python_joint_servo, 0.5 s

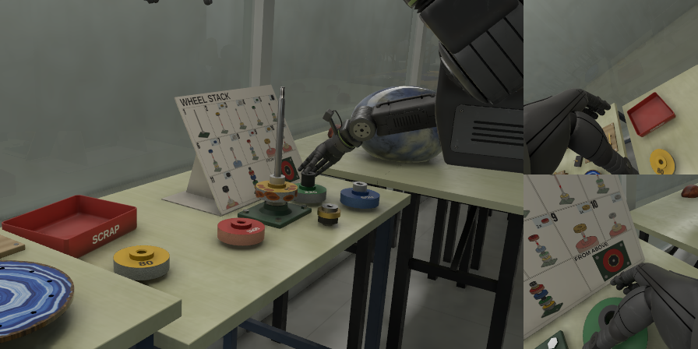R joints -30 63 13 92 45 -31 97, 447 -550 819, 56 40 -72, 36 -91 -23, 81, tips 13 -9 104, 18 87 105, 3 89 106, -11 89 103, -24 87 86. L joints 136 2 -117 73 -72 68 -115, 566 -52 1225, 0 0 -100, -100 0 0, 81, tips 13 10 103, 18 -89 104, 3 -90 105, -11 -90 102, -24 -88 86. Torso joints 726. Base. Camera 112 876 1207, 29 -92 -27, -95 -31 5
right.servo_j([-0.519, 1.107, 0.232, 1.612, 0.787, -0.544, 1.689])
right.gripper.move(0.081)
right.move_thumb(0.013, -0.009, 0.104)
right.move_index(0.018, 0.087, 0.105)
right.move_middle(0.003, 0.089, 0.106)
right.move_ring(-0.011, 0.089, 0.103)
right.move_little(-0.024, 0.087, 0.086)
left.servo_j([2.379, 0.043, -2.047, 1.272, -1.256, 1.182, -2.014])
left.gripper.move(0.081)
left.move_thumb(0.013, 0.010, 0.103)
left.move_index(0.018, -0.089, 0.104)
left.move_middle(0.003, -0.090, 0.105)
left.move_ring(-0.011, -0.090, 0.102)
left.move_little(-0.024, -0.088, 0.086)
torso.move(0.726)
base.move(0.000, 0.000, 0.000)

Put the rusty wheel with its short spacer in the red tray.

right.servo_j([-0.522, 1.394, 0.074, 1.689, 1.322, -0.381, 1.216])
right.move_thumb(0.013, -0.010, 0.104)
right.move_index(0.018, 0.089, 0.104)
right.move_ring(-0.011, 0.089, 0.102)
right.move_little(-0.024, 0.088, 0.086)
left.servo_j([2.380, 0.043, -2.047, 1.274, -1.256, 1.182, -2.013])
